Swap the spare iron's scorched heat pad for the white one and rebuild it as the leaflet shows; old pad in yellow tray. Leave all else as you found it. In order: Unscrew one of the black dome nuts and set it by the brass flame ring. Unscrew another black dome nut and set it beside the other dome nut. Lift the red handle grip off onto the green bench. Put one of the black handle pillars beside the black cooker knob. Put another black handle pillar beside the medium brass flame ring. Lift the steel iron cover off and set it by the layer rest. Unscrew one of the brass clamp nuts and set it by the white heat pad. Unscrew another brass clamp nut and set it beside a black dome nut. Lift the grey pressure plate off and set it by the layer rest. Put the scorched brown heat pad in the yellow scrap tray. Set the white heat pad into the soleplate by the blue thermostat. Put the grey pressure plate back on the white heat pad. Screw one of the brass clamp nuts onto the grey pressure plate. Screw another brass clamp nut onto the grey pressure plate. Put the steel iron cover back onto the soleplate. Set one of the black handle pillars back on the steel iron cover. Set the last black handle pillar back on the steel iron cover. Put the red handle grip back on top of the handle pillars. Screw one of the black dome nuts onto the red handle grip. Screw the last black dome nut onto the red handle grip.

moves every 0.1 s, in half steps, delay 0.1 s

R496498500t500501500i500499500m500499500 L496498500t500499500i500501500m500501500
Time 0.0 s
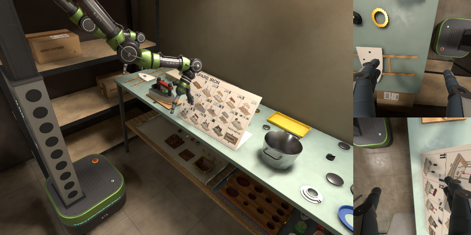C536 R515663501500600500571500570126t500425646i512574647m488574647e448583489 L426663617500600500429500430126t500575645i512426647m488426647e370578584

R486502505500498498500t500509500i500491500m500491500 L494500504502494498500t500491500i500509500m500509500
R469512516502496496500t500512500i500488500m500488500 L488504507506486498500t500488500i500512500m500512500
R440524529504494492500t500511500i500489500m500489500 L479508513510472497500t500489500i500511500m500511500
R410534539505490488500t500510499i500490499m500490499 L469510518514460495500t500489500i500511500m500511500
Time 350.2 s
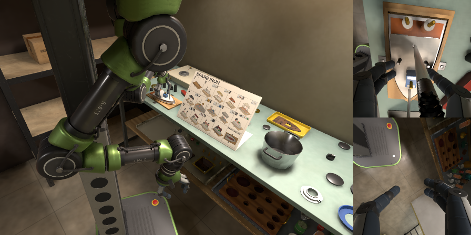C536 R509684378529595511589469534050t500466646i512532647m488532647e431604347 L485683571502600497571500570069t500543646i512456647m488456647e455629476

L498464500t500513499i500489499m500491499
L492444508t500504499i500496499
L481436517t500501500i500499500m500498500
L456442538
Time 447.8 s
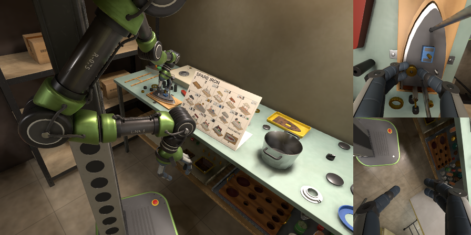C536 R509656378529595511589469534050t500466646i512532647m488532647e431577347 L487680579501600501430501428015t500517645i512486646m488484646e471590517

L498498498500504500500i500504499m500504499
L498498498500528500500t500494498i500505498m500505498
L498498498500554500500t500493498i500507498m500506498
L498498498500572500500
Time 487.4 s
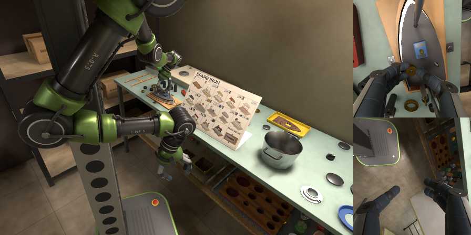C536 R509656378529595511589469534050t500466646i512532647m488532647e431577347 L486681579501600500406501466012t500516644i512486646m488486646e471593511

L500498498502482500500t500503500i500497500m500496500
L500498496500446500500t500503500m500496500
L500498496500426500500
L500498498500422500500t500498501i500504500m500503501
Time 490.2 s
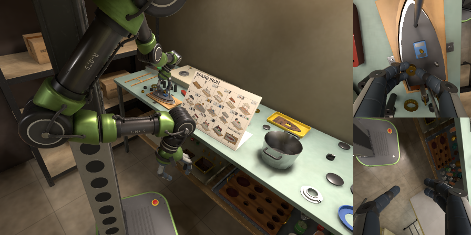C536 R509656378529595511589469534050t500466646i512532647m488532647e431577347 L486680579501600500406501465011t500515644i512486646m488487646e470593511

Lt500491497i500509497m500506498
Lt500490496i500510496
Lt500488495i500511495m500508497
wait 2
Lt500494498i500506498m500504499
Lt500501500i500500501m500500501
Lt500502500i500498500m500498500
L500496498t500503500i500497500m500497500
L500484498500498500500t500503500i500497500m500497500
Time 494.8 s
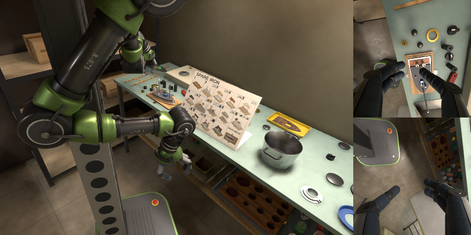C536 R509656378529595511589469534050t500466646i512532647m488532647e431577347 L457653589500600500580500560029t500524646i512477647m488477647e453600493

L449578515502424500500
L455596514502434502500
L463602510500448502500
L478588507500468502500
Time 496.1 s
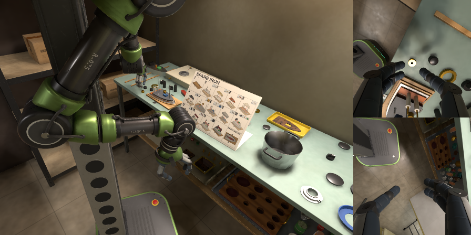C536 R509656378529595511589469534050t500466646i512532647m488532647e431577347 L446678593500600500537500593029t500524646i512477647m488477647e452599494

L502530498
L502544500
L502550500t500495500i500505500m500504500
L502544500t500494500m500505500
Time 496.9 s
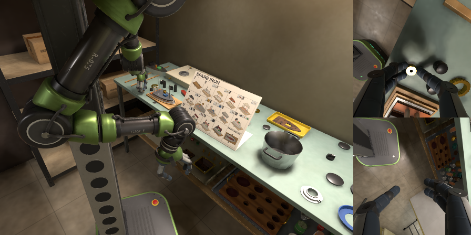C536 R509656378529595511589469534050t500466646i512532647m488532647e431577347 L446690593500600500537500593015t500516646i512484647m488483647e451598499

Lt500499500i500501500m500505500
Lt500496498i500504498m500502499
Lt500492496i500506497m500505498
Lt500490495i500507497m500505497
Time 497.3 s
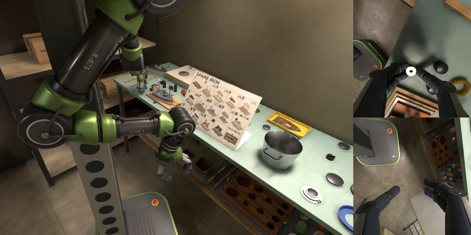C536 R509656378529595511589469534050t500466646i512532647m488532647e431577347 L446690592500600500537500593013t500515646i512485647m488485647e451598498

Lt500492497i500506498
L500498500m500505498
hold
hold
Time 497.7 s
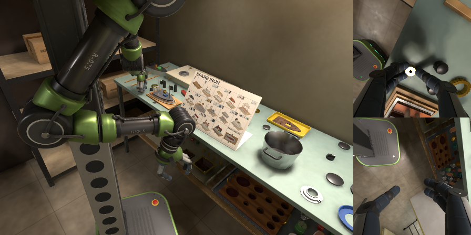C536 R509656378529595511589469534050t500466646i512532647m488532647e431577347 L446690593500600500537500593012t500514645i512485647m488484646e451598499

L504482496m500506498
L508462492i500507497
L519432485
L531410478t500492497
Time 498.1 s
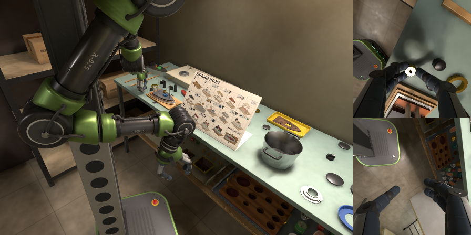C536 R509656378529595511589469534050t500466646i512532647m488532647e431577347 L448685592500600500537500593012t500514645i512485647m488484646e452599495

L544394468500502500500
L554388461t500491497i500508498m500507498
L562390455500502500500i500508497
L567394449500502500500
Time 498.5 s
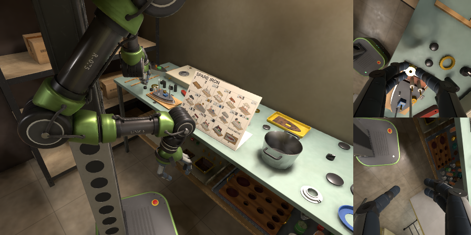C536 R509656378529595511589469534050t500466646i512532647m488532647e431577347 L456666586500600500538500593012t500514645i512485647m488484646e454601484

L573402446498504500500
L579414442
L579442444498504500500
L575474448
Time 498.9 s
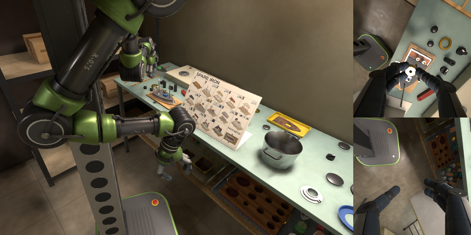C536 R509656378529595511589469534050t500466646i512532647m488532647e431577347 L468652578499600500539500592012t500514645i512486646m488485646e455601476

L562520455
L552558463500502498500
L535590474
L523602483
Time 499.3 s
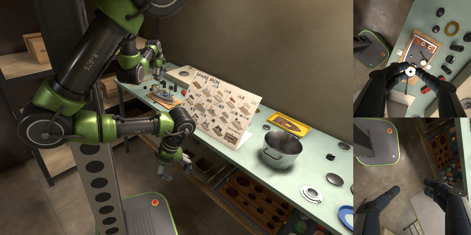C536 R509656378529595511589469534050t500466646i512532647m488532647e431577347 L479658569499600500541500591012t500514645i512486646m488485646e454601469

L511588491
L504564496
L502534498
hold
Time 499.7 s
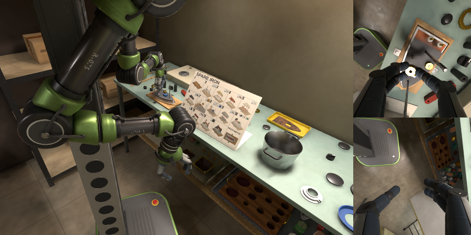C536 R509656378529595511589469534050t500466646i512532647m488532647e431577347 L481671568500600500541500591012t500514645i512486646m488485646e453601470

L500502498
hold
hold
hold
hold
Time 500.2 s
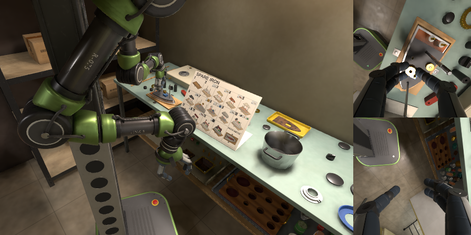C536 R509656378529595511589469534050t500466646i512532647m488532647e431577347 L481671568500600500541500591012t500514645i512486646m488485646e453601470

hold
hold
L500500500
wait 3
L492510506500496500500
L483522511498490500500m500508497
L481526513498488500500
L484522509498490500500
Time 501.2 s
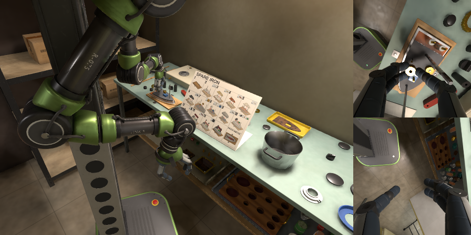C536 R509656378529595511589469534050t500466646i512532647m488532647e431577347 L479674570500600499537501593012t500514645i512486646m488485646e454601471

L490516505
L496510502
L500508500
L500508498
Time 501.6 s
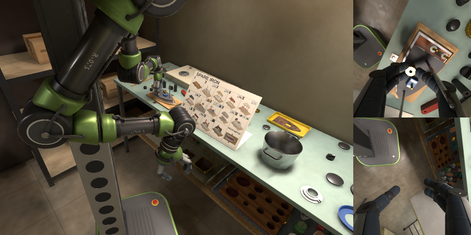C536 R509656378529595511589469534050t500466646i512532647m488532647e431577347 L477677571500600499535501594012t500514645i512486646m488485646e454601473

L500508500
L500508500
hold
hold
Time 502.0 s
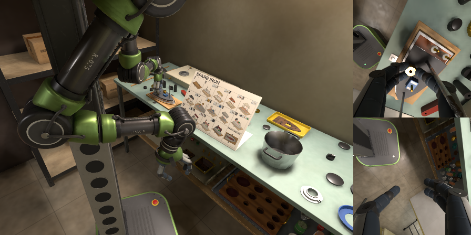C536 R509656378529595511589469534050t500466646i512532647m488532647e431577347 L477678571500600499535501594012t500514645i512486646m488485646e454601473

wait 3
L500506498t500488495i500510496m500510496
L500510498500506500500t500487495i500511496m500511496
L500510498500534500500
L502504498500566500500
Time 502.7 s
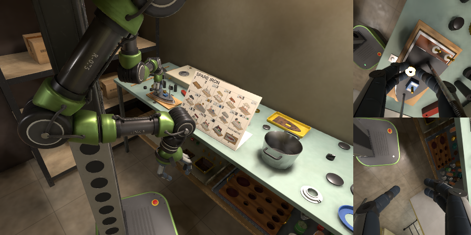C536 R509656378529595511589469534050t500466646i512532647m488532647e431577347 L477680570500600499540501592011t500514645i512486646m488485646e454601473

L502500498500594500500
L502500498500612500500
L502500498502624498500
L502500498502630498500
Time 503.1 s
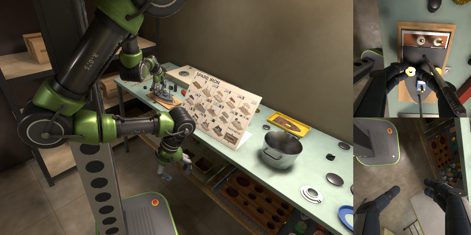C536 R509656378529595511589469534050t500466646i512532647m488532647e431577347 L478680570498600499586502551011t500514645i512486646m488485646e455601479

L502500498500612498500t500493497i500506498m500506498
L500500498500572498500t500499500i500501500m500501500
L498500500500512500500t500502500i500499500m500499500
L498500500500448500500t500503500i500498500m500498500
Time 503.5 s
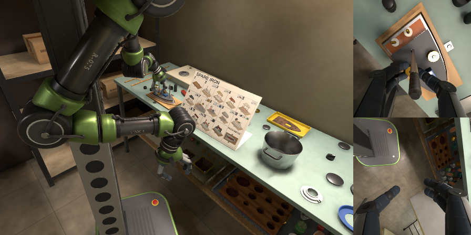C536 R509656378529595511589469534050t500466646i512532647m488532647e431577347 L478680570500600500600500505014t500515646i512485647m488484646e455601486

L498500500500400502500t500503500i500496500m500496500
L498500500500374500500m500497500
L500498500502372500500t500501500m500499500
L498498502502382500500i500499500
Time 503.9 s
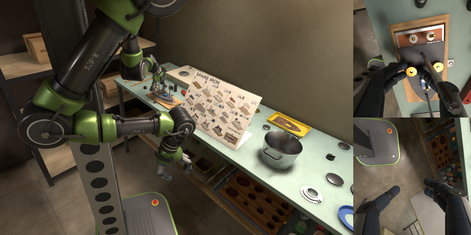C536 R509656378529595511589469534050t500466646i512532647m488532647e431577347 L477680570499600498576502565020t500519646i512481647m488481646e455601477

L500498502502394500500i500503500m500502500
L502498502502424498500t500499500i500505500m500504500
Li500505500m500504500
L502500500502486500500i500505500m500504500
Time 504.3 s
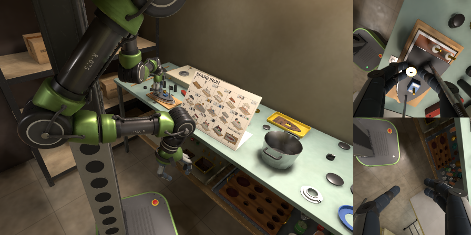C536 R509656378529595511589469534050t500466646i512532647m488532647e431577347 L477680570500600499535501594017t500518646i512484647m488484647e454601473

L500500500502500500500t500497499i500502499m500501500
L500502498500528500500t500492497i500506497m500505498
L500502498500562500500t500487495i500510496m500509497
L502500498500590500500t500486494i500511496m500510496
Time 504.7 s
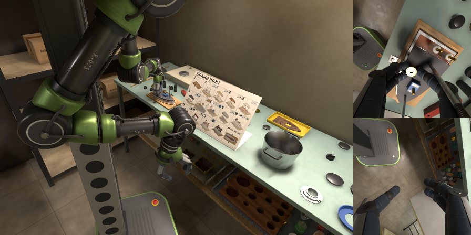C536 R509656378529595511589469534050t500466646i512532647m488532647e431577347 L477680570500600499548501588014t500517645i512486646m488486646e455601473

L502500498500610500500
L502500498500622500500
L502498498500630498500t500490497i500507498m500506498
L502498498500620498500t500494498i500504499m500503499
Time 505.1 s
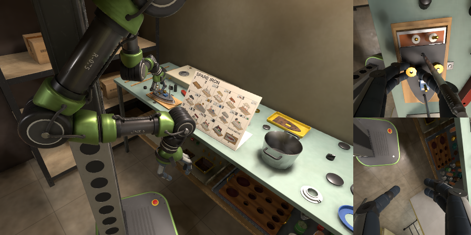C536 R509656378529595511589469534050t500466646i512532647m488532647e431577347 L477680570498600499593502537012t500516644i512487646m488487646e455601481

L502498498500580498500t500499500i500501500m500501500
L500498500500526498500t500501500i500499500m500499500
L500500500500458500500t500503500i500498500m500498500
L500500502500408500500
